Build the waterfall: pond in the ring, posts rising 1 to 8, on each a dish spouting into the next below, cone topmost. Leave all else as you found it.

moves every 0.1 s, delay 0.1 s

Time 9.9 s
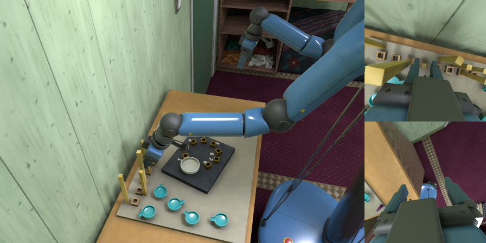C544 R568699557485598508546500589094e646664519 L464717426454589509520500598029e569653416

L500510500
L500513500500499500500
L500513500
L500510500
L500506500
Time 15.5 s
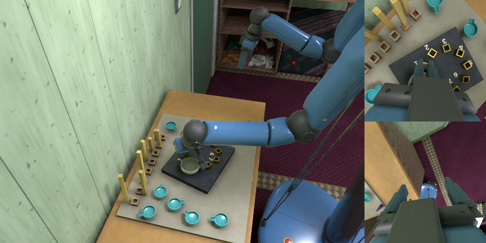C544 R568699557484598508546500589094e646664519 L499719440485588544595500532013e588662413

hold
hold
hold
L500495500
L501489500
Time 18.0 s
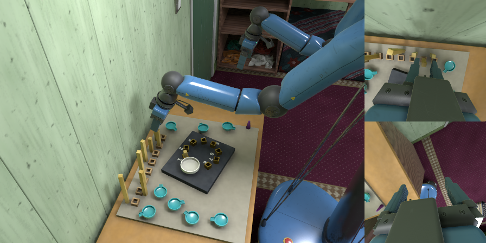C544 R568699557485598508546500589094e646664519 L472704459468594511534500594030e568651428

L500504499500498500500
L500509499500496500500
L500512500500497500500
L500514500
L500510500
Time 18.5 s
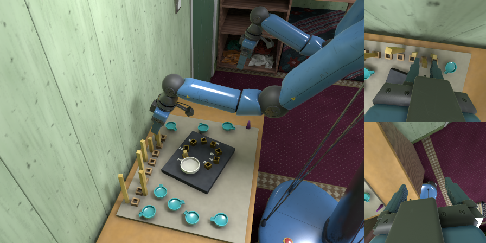C544 R568699557485598508546500589094e646664519 L472708458467594510530500595030e568651428

L500506500
hold
hold
L501499500500499500471
hold
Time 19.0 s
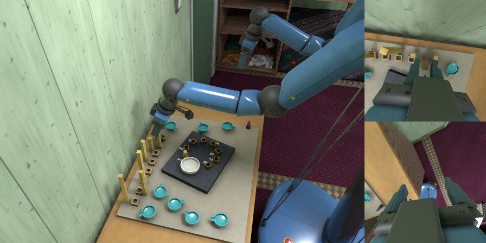C544 R568699557485598508546500589094e646664519 L472711458467594510530500595030e568651428

L500500500500500500500
hold
hold
hold
hold
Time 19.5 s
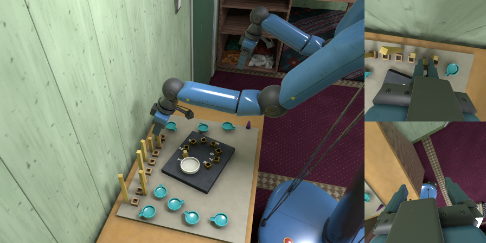C544 R568699557485598508546500589094e646664519 L472711458467594510529500596013e568651429

L500495500
L501489500
L501484500
L503482499
L514482498501496499500
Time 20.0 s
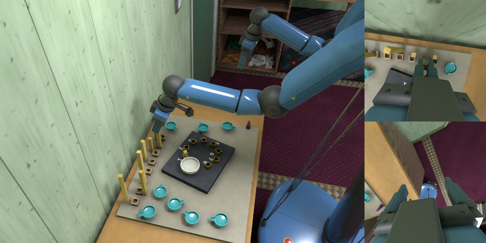C544 R568699557485598508546500589094e646664519 L472707458467594510529500596013e568651428

L528485496502491497500
L540488494502488496500
L548491493502486496500
L552494494503486495500
L551496496503486495500
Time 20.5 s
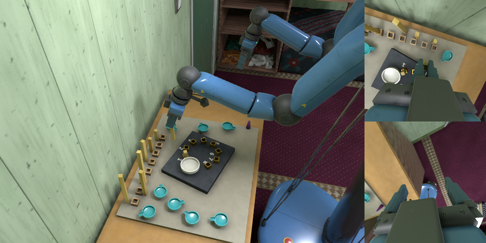C544 R567699557485599508546500589094e646664519 L489699456470595508513496599013e580658426

L548498499503486496500
L543499500504486496500
L533499501504488496500
L522500501503491497500
L512501501501495498500
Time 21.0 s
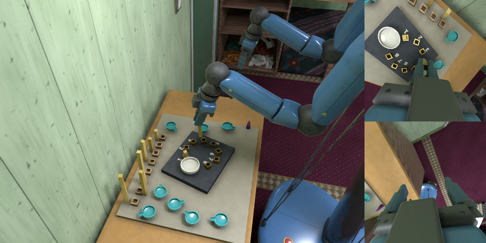C544 R568699557485598508546500589094e646664519 L513698456475596508487489599013e598665422

hold
hold
hold
L499505498
L497510496501499501500
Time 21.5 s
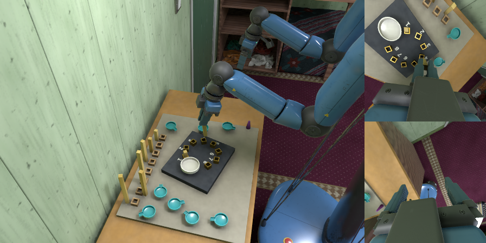C544 R567699557485598508546500589094e646664519 L516698457476597507483488598013e599665421

L497509496
L498505497
L498503497
L498503497499500501500
L501502501496500503500
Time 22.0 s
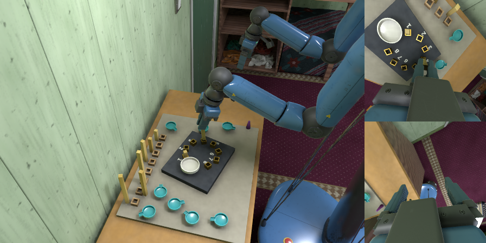C544 R568699557485598508546500589094e646664519 L514702455475597508482487598013e600665420

L504502505492500506500
L505504507491500507500
L505506507492500506500
L503508504495500504500
L502508501
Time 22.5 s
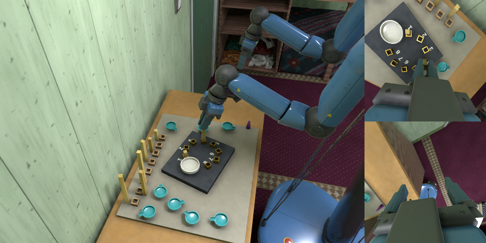C544 R568699557485598508546500589094e646664519 L516704457467594496483499598013e603666421

hold
L500501500
hold
hold
L500501500500500500510
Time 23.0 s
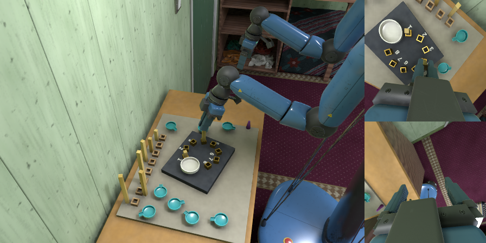C544 R568699557485598508546500589094e646664519 L516706458465594494483500598013e604666421

hold
hold
hold
hold
hold
L501496500
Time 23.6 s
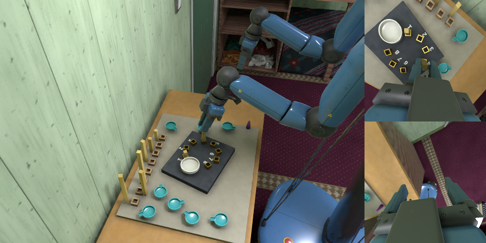C544 R568699557485598508546500589094e646664519 L516707458465594494483500598023e604666421

L501492500
L500488500
L500484500
L493485502500503500507
L480491506500507500500
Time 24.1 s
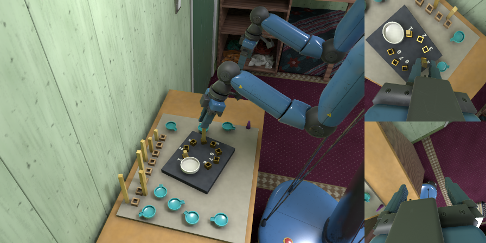C544 R568699557485598508546500589094e646664519 L516701458465594494483500599023e603666421

L467499508500510499500
L459505508500511499500
L455508507500512500500
L455510508500513500500
L456512509500514500500
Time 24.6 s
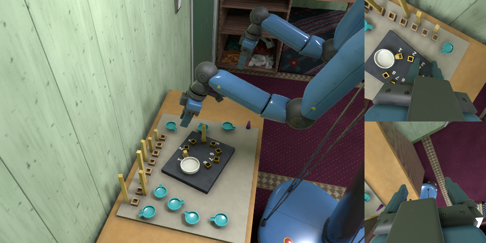C544 R567699557485598508546500589094e646664519 L496702461466594501503500600030e589662426

L458513511500514501500
L460515512500513501500
L464516512500513500500
L471515510500512500500
L479512505501510501500
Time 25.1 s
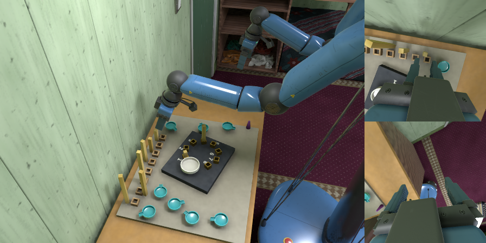C544 R568699557484598508546500589094e646664519 L474710466468594509528500596030e569651432

L488508502501507501500
hold
L500499501500501500500
hold
L501500500
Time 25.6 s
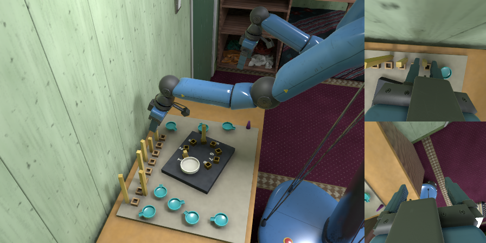C544 R568699557485598508546500589094e646664519 L469713467468594513536500593030e562646433

L500504500500498500500
L499509500500495500500
L500514500500494500500
L500517500500496500500
L500515500
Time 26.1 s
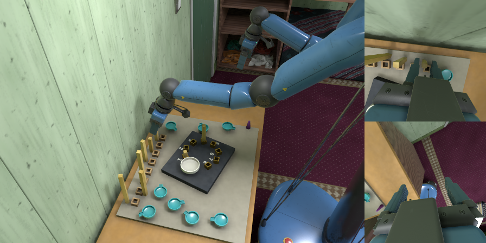C544 R568699557485598508546500589094e646664519 L469718467468594511530500595030e562645434

L500510500500499501500
L500505500
hold
L500500500
L500500500500500500471
hold
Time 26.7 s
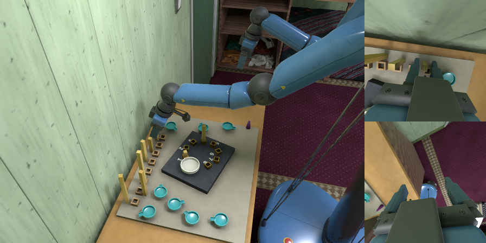C544 R568699557485598508546500589094e646664519 L469722467467594510529500596030e560644434

hold
hold
hold
hold
L501499499
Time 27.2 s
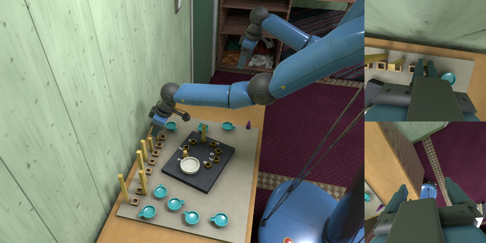C544 R568699557485598508546500589094e646664519 L469722467467594510529500596013e560643434

L501495499
L500489500
L500484500
L502481499
L510482495501498500500
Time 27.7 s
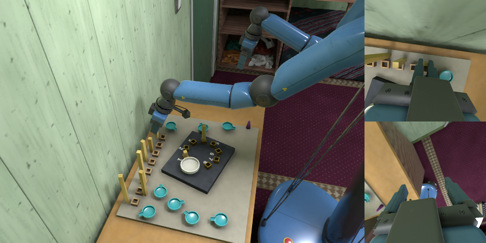C544 R568699557485598508546500589094e646664519 L469717467467594510529500596013e562645434

L519485489503496501500
L528489484504494502500
L534493480505493503500
L537495479505493503500
L536496479504494502500
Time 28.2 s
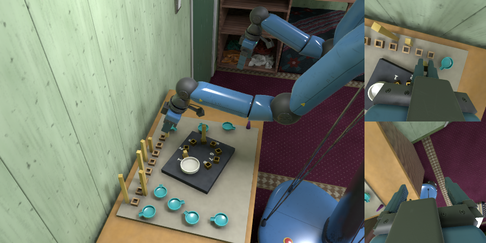C544 R568699557485599508546500589094e646664519 L483710460462592513520495598013e578657427

L533496479504493502500
L528497480504493503500
L520499483503494503500
L512500487503496502500
L505500492502498501500
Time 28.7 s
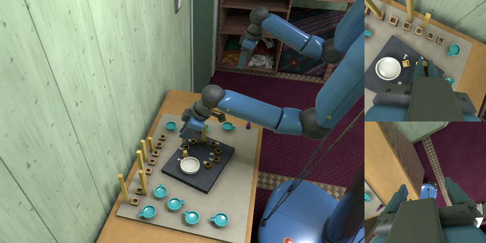C544 R568699557485598508546500589094e646664519 L498709450456589514509489599013e599665419

L501500497500499500500
hold
L500500501
hold
hold
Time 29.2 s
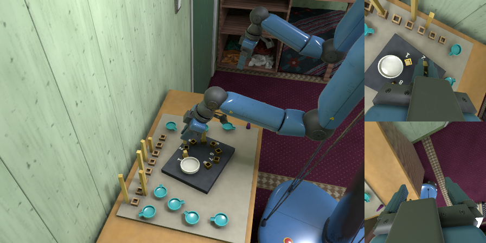C544 R567699557485598508546500589094e646664519 L499709449456588514508488599013e601665418

L501505498
L502511497
L503509497
L503505497
L503503496
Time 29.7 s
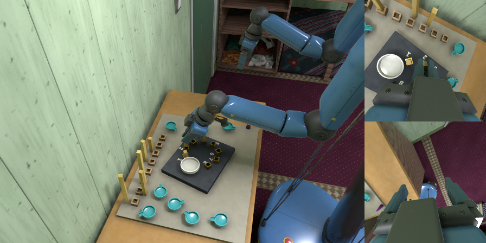C544 R568699557485598508546500589094e646664519 L500712448455588514508488599013e602666417

L503503497
L500503499497500497500
L499504502493500494500
L498507503491500492500
L498511503491500493500
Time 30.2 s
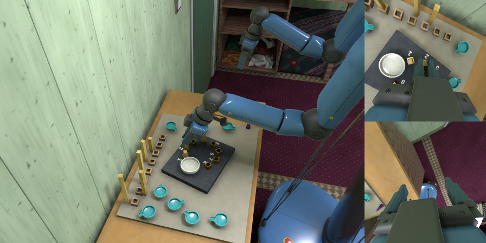C544 R568699557484598508546500589094e646664519 L500713448460591509508494600013e600665418

L499512502495500495500
L500508501498500498500
hold
hold
hold
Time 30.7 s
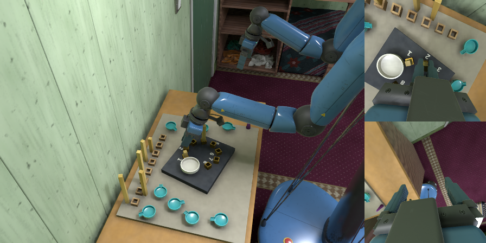C544 R568699557485598508546500589094e646664519 L499717449465594503507500600013e595664421

hold
L500501500500500499510
hold
hold
hold
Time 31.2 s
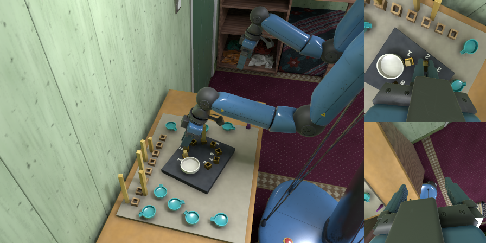C544 R568699557484598508546500589094e646664519 L499717449466594503507500600013e595664421

hold
L500499500
L500498500
L500494500
L500490500
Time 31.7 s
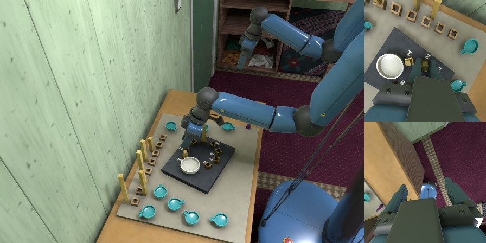C544 R568699557485598508546500589094e646664519 L499717449466594503507500600023e595664421

L500486500
L499484500500500500507
L492486501500501499500
L484491503500503497500
L472496505499504496500
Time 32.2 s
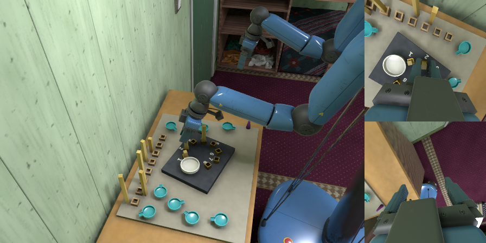C544 R568699557484598508546500589094e646664519 L497710449467594503509500600024e593663421

L462499506499504495500
L458500507499504495500
L458500506499504495500
L461499505499505495500
L467498504499505495500
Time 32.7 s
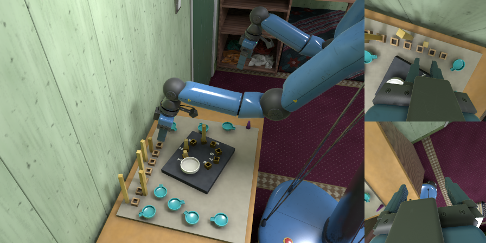C544 R567699557485598508546500589094e646664519 L476710451477597504517500599030e569652427

L476498501499504496500
L484498500499503497500
L492499499
hold
hold
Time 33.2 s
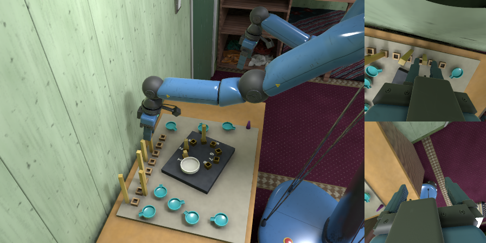C544 R567699557485598508546500589094e646664519 L466709452483598504522500598030e552637430

hold
hold
L500506501
L500512501
L500515500
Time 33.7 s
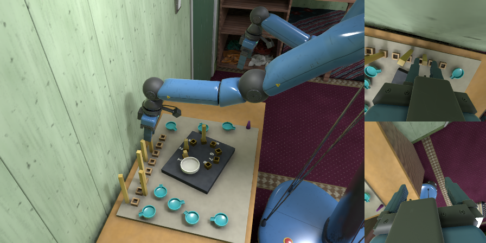C544 R568699557485598508546500589094e646664519 L466711452483598504522500598030e552637430

L500516500500499500500
L500512500
L500507500500500500500
hold
hold
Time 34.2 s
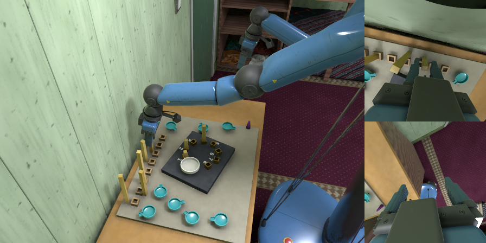C544 R568699557485598508546500589094e646664519 L466718452483598504521500598030e549633431

L501500500500500500471
hold
hold
hold
hold
hold
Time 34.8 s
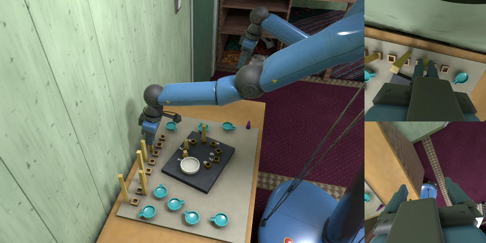C544 R568699557485598508546500589094e646664519 L466718452483598504521500598013e549633431

L500499500
L500495500
L500489500
L500484499
L501481500500499500500
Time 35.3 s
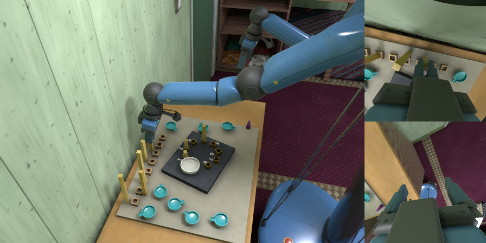C544 R568699557485598508546500589094e646664519 L466715452483598504521500598013e550635430

L508484501501494499500
L515488502501489498500
L521491502501485498500
L525493501502483498500
L528495500502482497500
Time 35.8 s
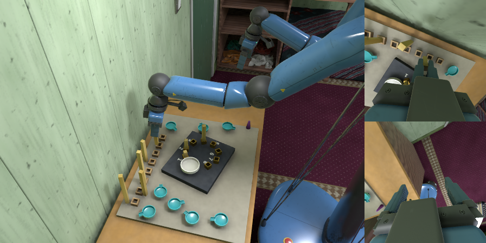C544 R568699557485599508546500589094e646664519 L473707453484599502503498600013e557642430

L528496500502481497500
L528496501503481498500
L528497501503482498500
L528497501502482498500
L528496502502482498500
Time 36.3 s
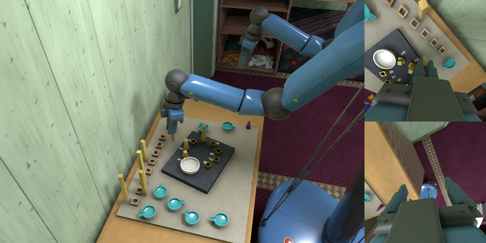C544 R568699557485598508546500589094e646664519 L488705454487599502468494595013e570653428

L528496502503482499500
L527497502503482499500
L525499502503482499500
L523501502503482499500
L518502501503484499500
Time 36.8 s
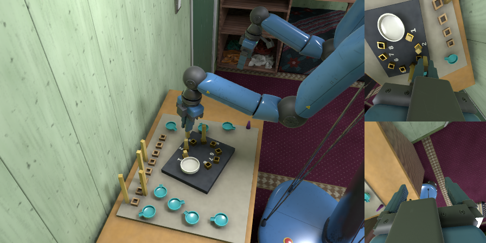C544 R568699557485598508546500589094e646664519 L503704455488599503438490578013e582659426

L512502501502487500500
L506501500501492500500
L501500500
hold
hold
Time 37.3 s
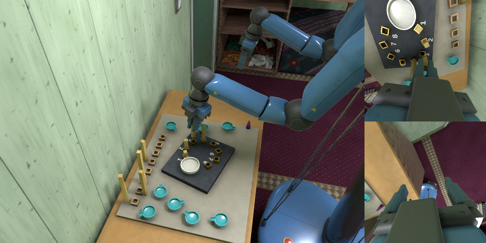C544 R568699557485598508546500589094e646664519 L507705456487599504426488566013e587661425

L500505498
L501510496
L501509495
L500505495
L500503496
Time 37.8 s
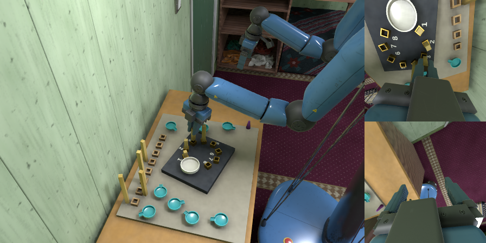C544 R568699557485598508546500589094e646664519 L507708454487599504426488566013e588662424

L500503497
L500503501496500500500
L500503504491500500500
L500504506488500500500
L500506506489500500500
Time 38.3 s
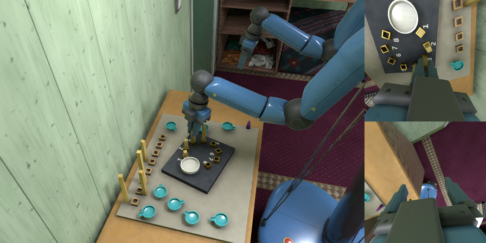C544 R568699557485598508546500589094e646664519 L507710454488599495426494567013e587661425

L500508504494500500500
L501508501
L501504500
hold
hold
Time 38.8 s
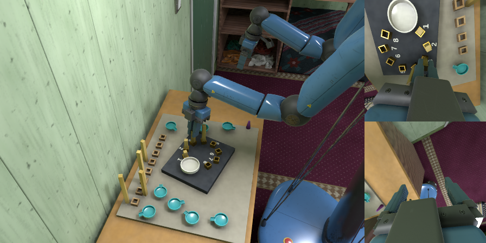C544 R568699557485598508546500589094e646664519 L507713456488598487426500567013e586660428

hold
L500501500500500499510
hold
hold
L500501500500500500500
hold
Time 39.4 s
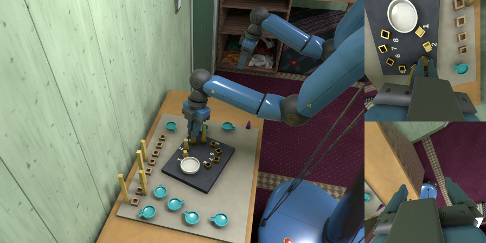C544 R568699557485598508546500589094e646664519 L507713456488598487426500567013e586660428

L500499500
L500496500
L500492500
L500487500
L501484500
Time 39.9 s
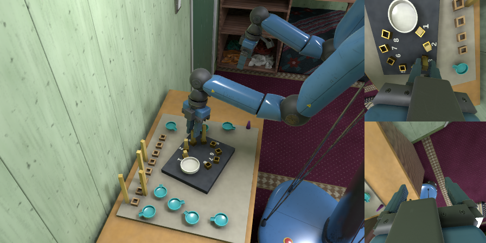C544 R568699557485598508546500589094e646664519 L507712456488598487426500567023e586660428

L499485500500503500507
L496488499499509501500
L489490496499514502500
L483492493499517502500
L477492492499519502500
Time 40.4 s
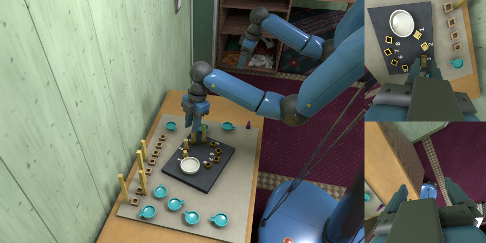C544 R568699557485598508546500589094e646664519 L505705455485598488435500576030e585660428

L475494491498519502500
L475496491498519502500
L475497491499519502500
L474497491499519502500
L474497491500519503500
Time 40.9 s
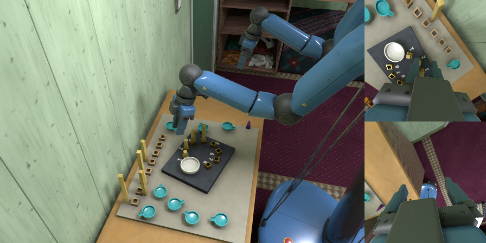C544 R568699557485598508546500589094e646664519 L492702450478597492466500594030e579657427

L475498491500519503500
L475498491500519503500
L475498491500519503500
L475498492500519502500
L475499493500519502500
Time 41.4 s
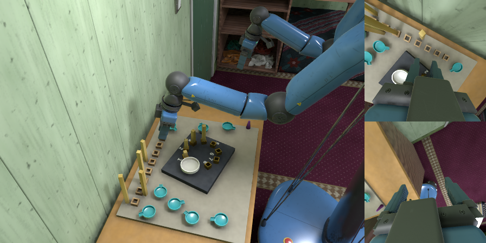C544 R568699557485598508546500589094e646664519 L478701444472596501502500600030e571654425

L475499493500519503500
L476499493501519503500
L478498495501519503500
L482497498501518502500
L487497501501516502500
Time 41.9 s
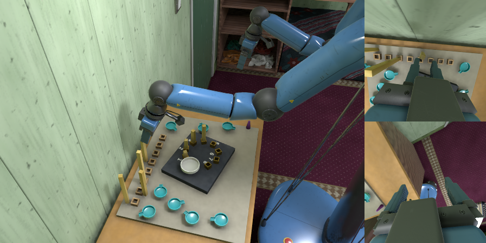C544 R568699557485598508546500589094e646664519 L464700440470595512537500593030e561647421

L492497501501511502500
hold
L500500500500501500500
hold
hold
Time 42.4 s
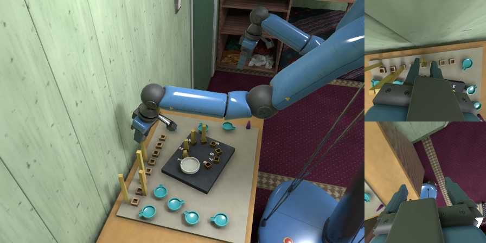C544 R568699557485598508546500589094e646664519 L460700440471594518552500585030e557644420

L500505500500501500500
L501512500500502500500
L501516500500502500500
L501517500
L500513500
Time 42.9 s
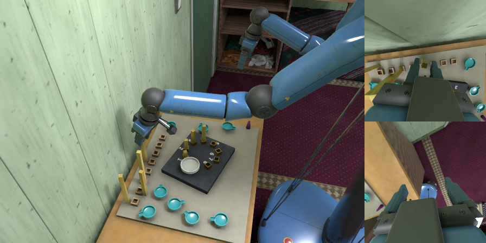C544 R568699557485598508546500589094e646664519 L461704441471594519555500584030e557643420

L500507500
L500503500
hold
L500499500
L500499500500500500471
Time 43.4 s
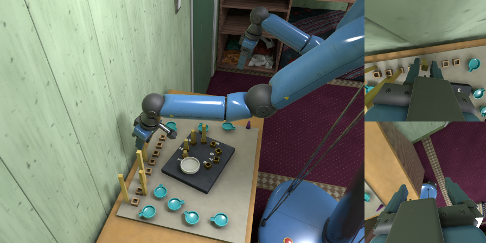C544 R568699557485598508546500589094e646664519 L461708441471594519555500584030e556643420

hold
hold
hold
hold
hold
L500498500
